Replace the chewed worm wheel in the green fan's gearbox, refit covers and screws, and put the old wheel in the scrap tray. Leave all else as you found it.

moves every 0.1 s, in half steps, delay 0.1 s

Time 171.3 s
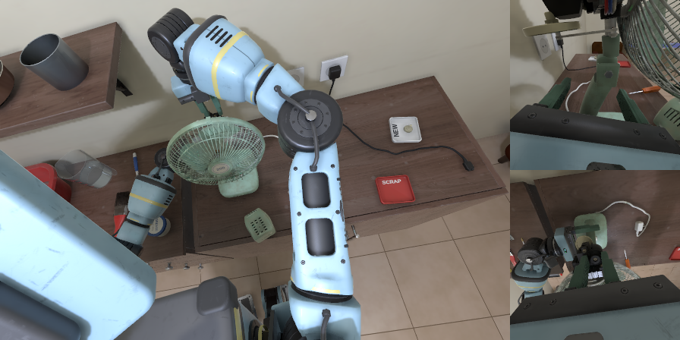C565 R452623349502599489596501527024e508583306 L457662341598514515512523403084e378651260

R500510498
L500500500500500500491
hold
L498500500500500500491
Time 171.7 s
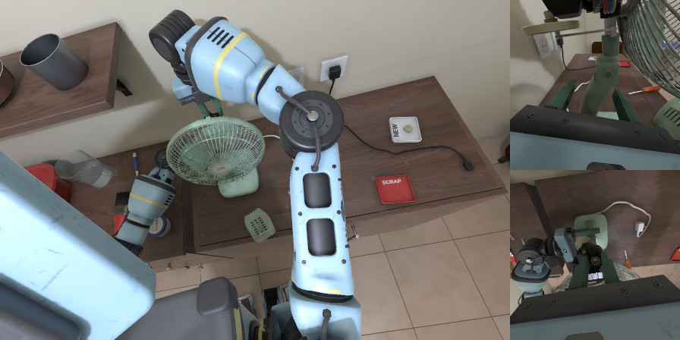C565 R451623349501599490596502527024e508584306 L457662341598514515512523403066e378651260

R500510498500500500493 L500500502500500500493
L500500502500500500493
R502512500498500498493 L500498500500500500493
L500500500500500500493
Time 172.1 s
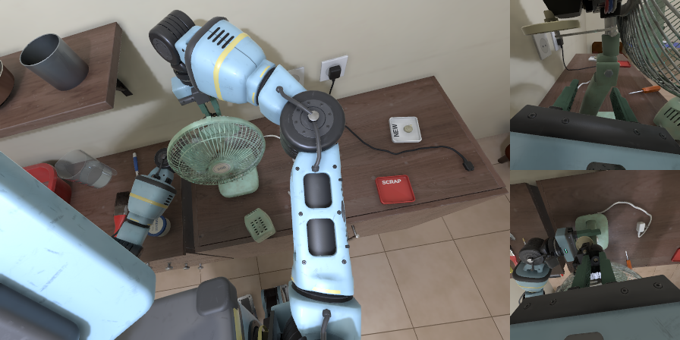C565 R451623349500600490596502527017e508584306 L457662341598514515512523403052e378651260

R502512498500500498494
L500500502500500500493
L500498502500500500493
R502512498498500498504 L500498500500500500493
